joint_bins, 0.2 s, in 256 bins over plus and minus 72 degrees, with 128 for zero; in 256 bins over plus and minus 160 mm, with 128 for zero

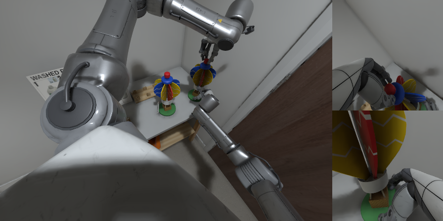R joints 48 -3 -64 71 -3 -55 115, 661 261 792, 17 66 -73, 97 -24 1, 69, tips 12 10 134, 26 95 136, 10 97 135, -11 44 70. L joints 101 62 -97 111 74 -94 126, 671 283 1041, 0 0 -100, -52 -85 0, 31, tips 15 -27 134, 25 -74 136, 7 -74 135, -11 -44 71. Torso joints 671. Base. Head 43 54. Camera 106 51 1360, 43 40 -81, 69 -73 0

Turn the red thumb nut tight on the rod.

128 128 128 128 128 128 128 176 128 128 128 128 128 128 128 128 128 128 128 128 128 128 128 128 128 128 128 75 128 128 128 128 128 128 128 128 128 128 128 128 128 128 128 128 128 128
